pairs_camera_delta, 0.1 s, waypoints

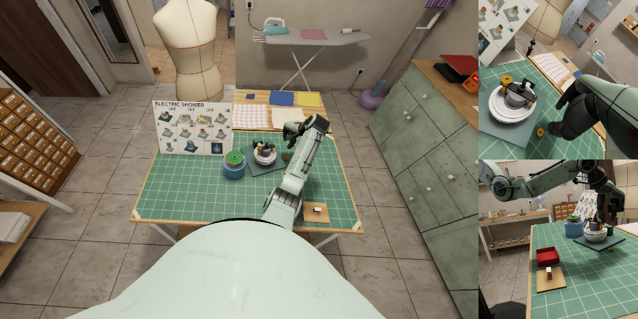R 247 -89 963, 0 58 82, -22 -80 56, 19, tips 20 30 149, 20 83 150, 8 53 88, -14 48 79. Camera 1750, 0 -58 -81

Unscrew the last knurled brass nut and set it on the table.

position x=-52 y=-18 z=-36 rotation rx=-0.7 ry=+7.7 rz=+11.4 thumb thumb_x=+0 thumb_y=+0 thumb_z=-1 index index_x=+0 index_y=+0 index_z=+0 middle middle_x=+0 middle_y=+0 middle_z=+2 ring ring_x=+0 ring_y=+0 ring_z=-1
